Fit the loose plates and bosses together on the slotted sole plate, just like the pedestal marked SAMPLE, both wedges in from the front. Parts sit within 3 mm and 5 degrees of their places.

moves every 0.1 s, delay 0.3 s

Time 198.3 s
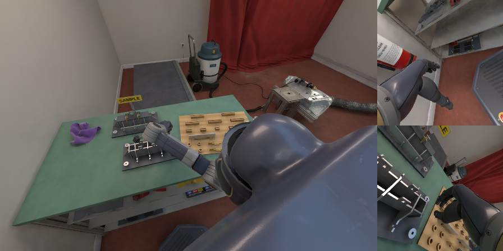C548 R471653375528595514479492597015t515532625i523562625m506562626r490540566l479539559e527629299 L438744195500600500571500429096t515512623i521394624m504394625r487393622l472396602e465618164 E455548

R546509513500502505500
R547509512499502505500
R547509512499502505500
R546508512500502505500
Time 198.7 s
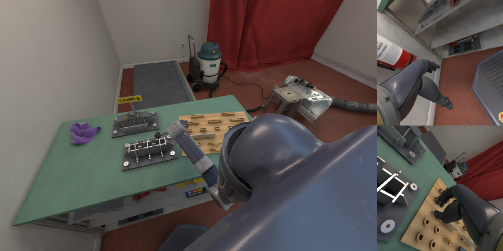C548 R491657381520597512482492598015t515532625i523562625m506562626r490540566l479539559e529631287 L438744195500600500571500429096t515512623i521394624m504394625r487393622l472396602e465618164 E455548

R544508511500502505500
R538507510500502504500
R530505508500502503500
R519503505500501502500
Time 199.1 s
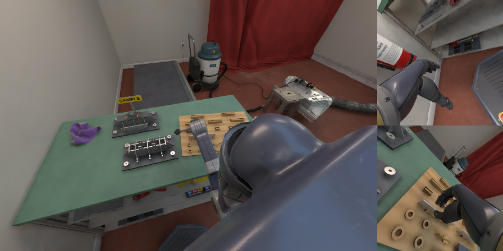C548 R511661387513599510486491599015t515532625i523562625m506562626r490540566l479539559e529632283 L438744195500600500571500429096t515512623i521394624m504394625r487393622l472396602e465618164 E455548

R508501502
hold
hold
hold
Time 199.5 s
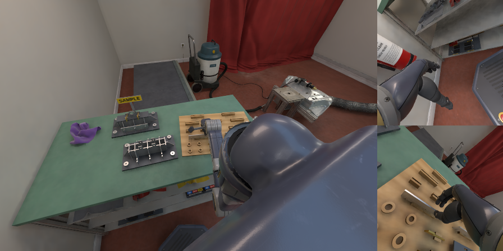C548 R522664390509599510488491599015t515532625i523562625m506562626r490540566l479539559e530631284 L437744195500600500571500429096t515512623i521394624m504394625r487393622l472396602e465618163 E455548

hold
R499500499
R498501498
hold
hold
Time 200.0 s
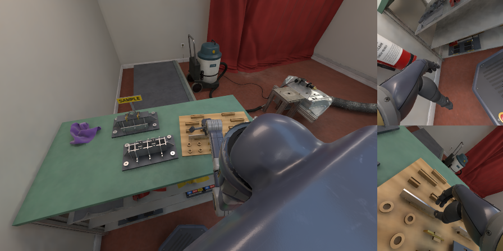C548 R522664390509599510488491599015t515532625i523562625m506562626r490540566l479539559e530631284 L438744195500600500571500429096t515512623i521394624m504394625r487393622l472396602e465618164 E455548

hold
R501506500
R501512500
R500513500
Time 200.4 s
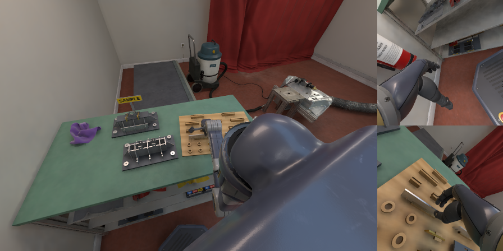C548 R522664390509599510488491599015t515532625i523562625m506562626r490540566l479539559e529631283 L438744195500600500571500429096t515512623i521394624m504394625r487393622l472396602e465618164 E455548

R500511500
R500506499
hold
hold
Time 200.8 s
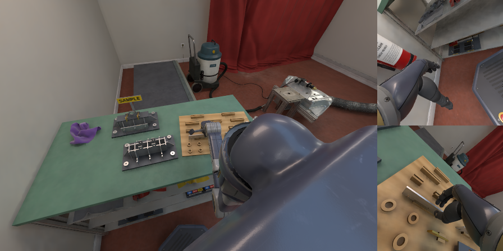C548 R522670390509599510488491599015t515532625i523562625m506562626r490540566l479539559e529632283 L438744195500600500571500429096t515512623i521394624m504394625r487393622l472396602e465618164 E455548

R501500500
hold
Rt500506500i501496501m500494500
hold
R500499499t500506500i500495500m500494500
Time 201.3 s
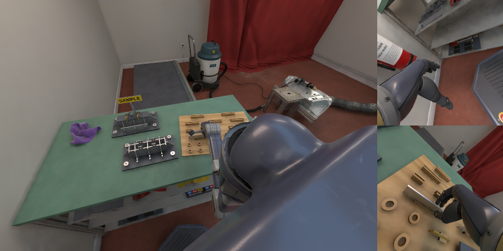C548 R522670390509599510488491599015t515532625i523562625m506562626r490540566l479539559e529632283 L438744195500600500571500429096t515512623i521394624m504394625r487393622l472396602e465618164 E455548

Rt500506499i500493499m500494499
Rt500506499i500493499m500494499
Rt500501499m500498499
Rt501511496i499497498m500496497r500500499l500500499
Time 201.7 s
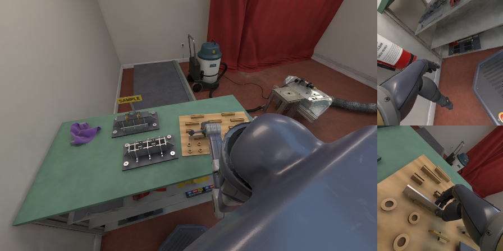C548 R522670390509599510488491599005t515537625i524558626m506556626r490540566l479539559e529632283 L438744195500600500571500429096t515512623i521394624m504394625r487393622l472396602e465618164 E455548

Rt503521491i497493496m499492495r500500497l500500497
Rt504527488i497490495m499489494
Rm499488494r500500497
Rr500500497l501501498
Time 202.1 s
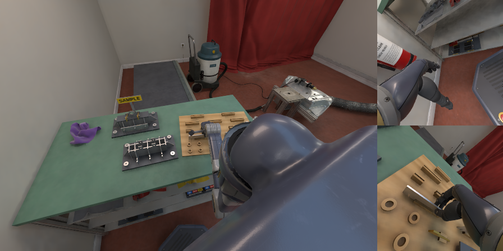C548 R522670390509599510488491599000t515539624i524554625m507554625r490540565l479539559e529632283 L438744195500600500571500429096t515512623i521394624m504394625r487393622l472396602e465618164 E455548

Rt503524490l501501498
Rr500500497l501501498
Ri497489495r500500497l500500498
hold
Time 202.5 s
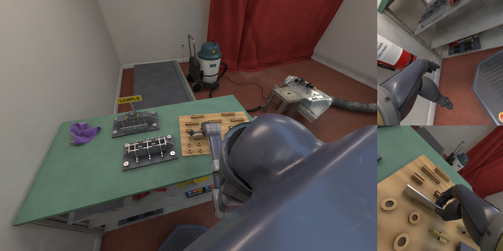C548 R522670390509599510488491599000t515540624i524554625m508554625r490540561l479540555e529632282 L438744195500600500571500429096t515512623i521394624m504394625r487393622l472396602e465618163 E455548

Rr500501498l500500498
hold
R501498500
Rr499501499l500501499
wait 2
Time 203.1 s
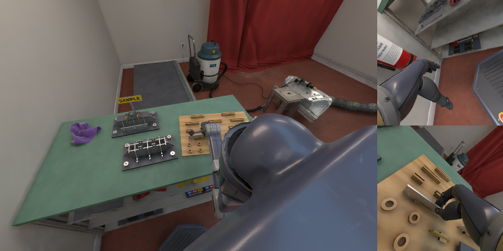C548 R522670390509599510488491599000t515541624i524554625m508554625r490541558l479540552e529632283 L438744195500600500571500429096t515512623i521394624m504394625r487393622l472396602e465618163 E455548

R500486499t503524489m497487493r500501499l500501499
R500471499
R497460500e508498510
R492455499e510498514
R479461497
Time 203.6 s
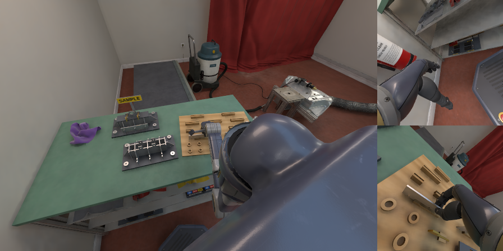C548 R522666390509599510488491599000t515541624i524554625m508554625r490542556l478542551e529631283 L438744195500600500571500429096t515512623i521394624m504394625r487393622l472396602e465618163 E455548

R463473495499499501500
R454485494499499502500
R450493494500499502500
R450497494500499502500
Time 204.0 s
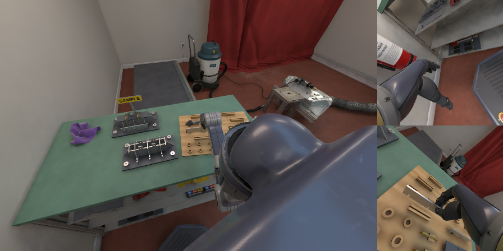C548 R515649389509599510488491599000t515541624i524554625m508554625r490542556l478542551e532630290 L437744195500600500571500429096t515512623i521394624m504394625r487393622l472396602e465618163 E455548

R450497494500499502500
R450496494500499503500
R450497494
R450497494500499502500
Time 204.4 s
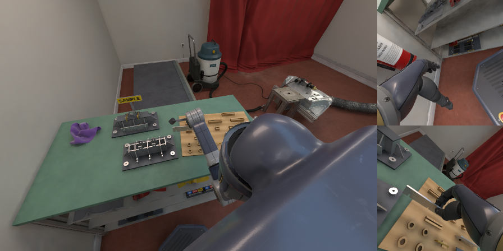C548 R496647387506599509487491599000t515541624i524554625m508554625r490542556l478542551e531630294 L438744195500600500571500429096t515512623i521394624m504394625r487393622l472396602e465618163 E455548

R450497494500498502500e489491526
R450496494500498502500e486489526
R451496493500499503500e481488524
R451498493500499503500
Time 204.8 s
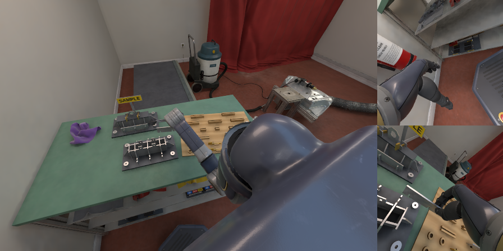C548 R470646384503600509486491599000t515541624i524554625m508554625r490542556l478542551e526626306 L438744195500600500571500429096t515512623i521394624m504394625r487393622l472396602e465618163 E455548

R452502494500499502500
R460513495500499502500
R471525496
R485530497t504524489i497490496r500501500
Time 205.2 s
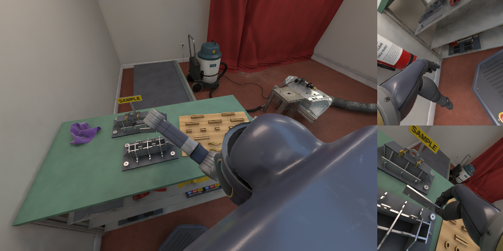C548 R447646382500600509484491598000t515541624i524554625m508554625r490542556l478542551e516621316 L438744195500600500571500429096t515512623i521394624m504394625r487393622l472396602e465618163 E455548

R496526498
R502515499
R502504500500500501500
hold
